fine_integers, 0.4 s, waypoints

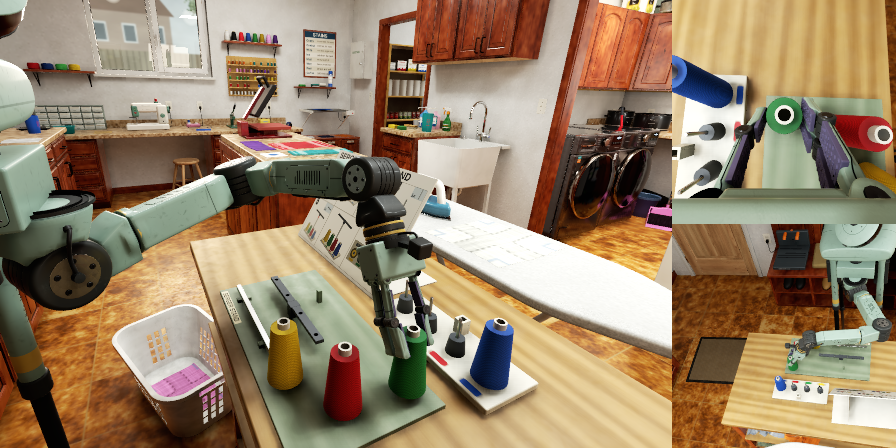R 683 -300 105, 2 -50 -86, -100 -5 0, 43. Base. Camera 383 -638 448, 42 83 -36, 89 -45 2
68255,-30016,10455,19714,-18813,5324,4264,0,0,0

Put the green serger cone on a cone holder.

72377,-26676,16820,19627,-18913,5288,3356,-22,10,4
